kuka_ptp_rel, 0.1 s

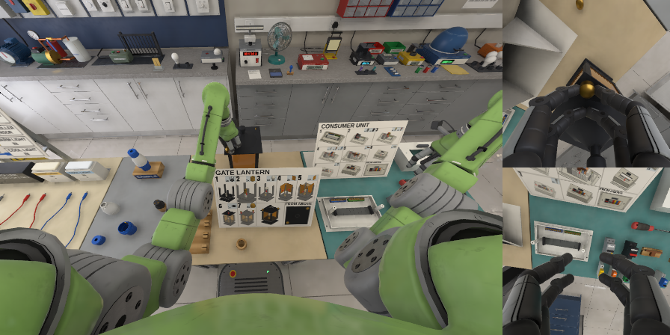R joints 52 25 77 14 68 -157 95, 403 -607 312, 0 1 -100, 19 -98 0, 39, tips 18 -27 147, 18 28 146, -18 28 146, -18 -28 146. L joints -13 15 60 44 67 -151 -66, 588 61 242, 7 -8 -99, 81 59 1, 17, tips 18 17 147, 18 -16 147, -18 -6 143, -18 6 143. Torso joints 840. Base. Head -2 56. Camera 106 -6 795, 55 -2 -83, -4 -100 0

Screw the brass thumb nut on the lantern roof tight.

R: GRIP(39.4)
L: PTP_REL {A1 0.19, A2 0.19, A3 -0.51, A4 0.43, A5 3.38, A6 -2.96, A7 -9.27}
L: GRIP(1.2)
L: SET_index({index_x -1.0, index_y -1.2, index_z -0.1})
